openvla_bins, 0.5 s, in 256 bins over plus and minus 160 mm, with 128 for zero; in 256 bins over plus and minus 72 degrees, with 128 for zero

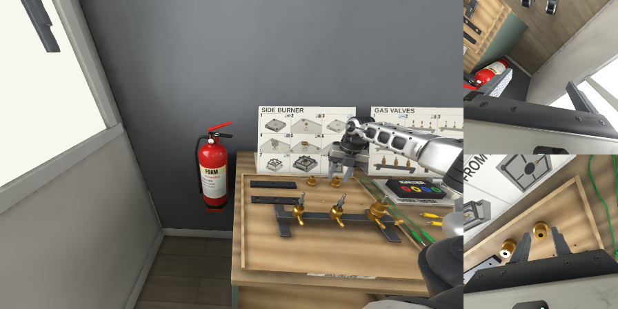R 411 86 636, 0 85 53, 92 20 -33, 42. L -287 -129 186, 0 85 52, -88 25 -41, 110. Base. Head -29 32. Camera 463, 0 -85 -52

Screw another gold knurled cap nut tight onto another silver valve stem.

128 137 133 128 128 128 96 128 128 128 128 128 128 255 128 128 128 128 128
